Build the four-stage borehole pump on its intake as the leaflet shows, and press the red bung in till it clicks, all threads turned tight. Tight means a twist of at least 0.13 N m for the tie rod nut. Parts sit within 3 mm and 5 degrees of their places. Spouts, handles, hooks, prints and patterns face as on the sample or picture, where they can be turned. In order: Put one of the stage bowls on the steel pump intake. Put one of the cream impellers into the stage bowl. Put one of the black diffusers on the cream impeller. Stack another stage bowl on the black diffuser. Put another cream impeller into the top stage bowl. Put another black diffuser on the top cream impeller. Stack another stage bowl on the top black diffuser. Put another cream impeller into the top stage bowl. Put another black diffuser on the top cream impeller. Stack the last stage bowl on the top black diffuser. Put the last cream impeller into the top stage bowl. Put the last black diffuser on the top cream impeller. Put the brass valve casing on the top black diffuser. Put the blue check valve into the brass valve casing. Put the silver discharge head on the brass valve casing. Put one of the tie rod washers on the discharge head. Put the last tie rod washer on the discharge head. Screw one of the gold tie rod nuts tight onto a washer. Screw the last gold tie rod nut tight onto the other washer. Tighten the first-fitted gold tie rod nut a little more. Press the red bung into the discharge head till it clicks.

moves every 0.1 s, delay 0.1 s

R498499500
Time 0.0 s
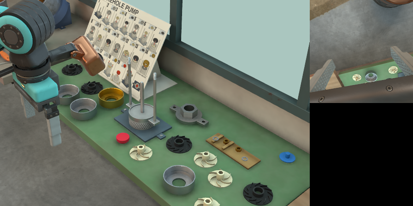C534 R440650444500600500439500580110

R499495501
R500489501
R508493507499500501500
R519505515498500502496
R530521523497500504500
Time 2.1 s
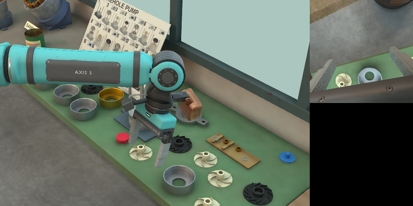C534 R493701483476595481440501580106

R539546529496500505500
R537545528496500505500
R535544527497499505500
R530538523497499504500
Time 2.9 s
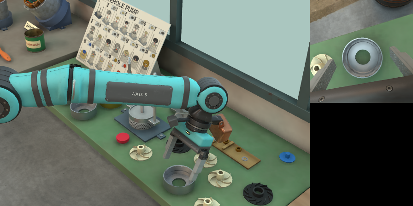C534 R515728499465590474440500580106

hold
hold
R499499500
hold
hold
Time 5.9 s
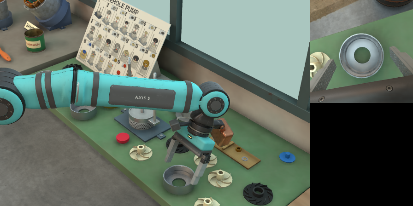C534 R516733499465590473439500579106

R499513500
R499508500
hold
hold
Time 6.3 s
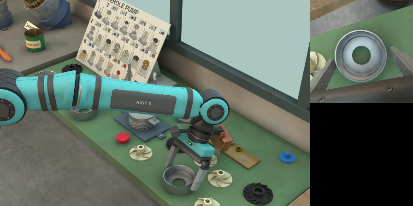C534 R516738499465590473439500580106

R499499500500500499476
hold
hold
hold
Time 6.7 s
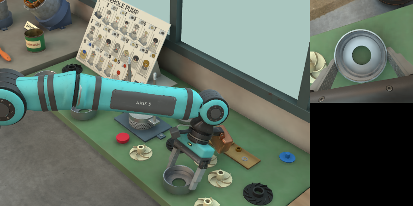C534 R516738499465590473439500580090

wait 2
R498487501500500500490
R498474502
R496456508
R493444515
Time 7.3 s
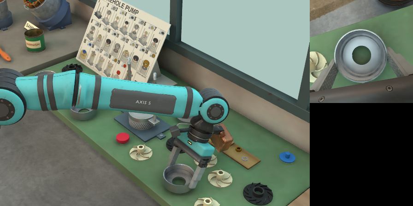C534 R516736499465590473439500580090

R490439524500499500500
R487439530
R486441534500499500500
R484443538501499499500
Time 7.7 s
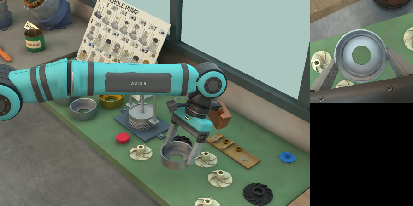C534 R514718506466590473439500579090

R484445541503499496500
R483448543505499494500
R483450546506499492500
R483452547507499492500
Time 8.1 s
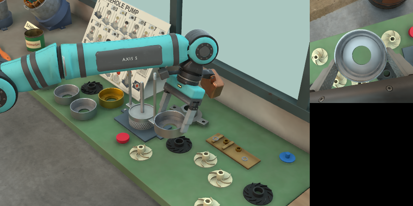C534 R509700519469592475438500578090

R482453550507499492500
R482455551507499492500
R481457553507499491500
R480460554507499491500
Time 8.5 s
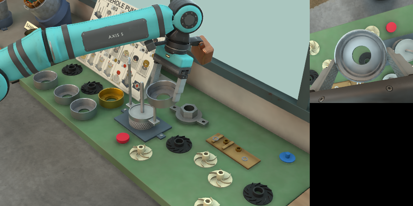C534 R504685535478596482437500578090

R479464556507499492500
R479469558507499493500
R478478560505499494500
R477491559503499497500
